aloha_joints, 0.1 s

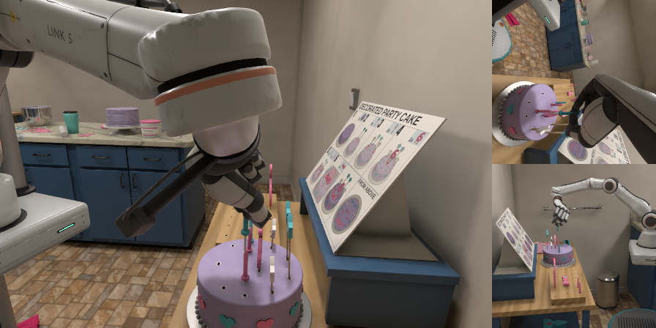R joints 13 47 57 -84 -132 62, 699 44 1105, 31 53 -79, -78 61 10, 0, tips 24 52 154, 26 78 157, 9 62 100, -14 58 89, -31 56 80. Torso joints 571. Camera 827 -351 1306, -32 91 -28, 94 33 2
[0.234, 0.815, 1.003, -1.470, -2.298, 1.075, 0.00, 0.024, 0.052, 0.154, 0.026, 0.078, 0.157, 0.009, 0.062, 0.100, -0.014, 0.058, 0.089, -0.031, 0.056, 0.080, 0.571]

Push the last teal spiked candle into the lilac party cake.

[0.238, 0.908, 0.926, -1.481, -2.325, 1.041, 0.00, 0.025, 0.054, 0.154, 0.026, 0.076, 0.157, 0.009, 0.062, 0.100, -0.015, 0.058, 0.089, -0.030, 0.056, 0.080, 0.571]
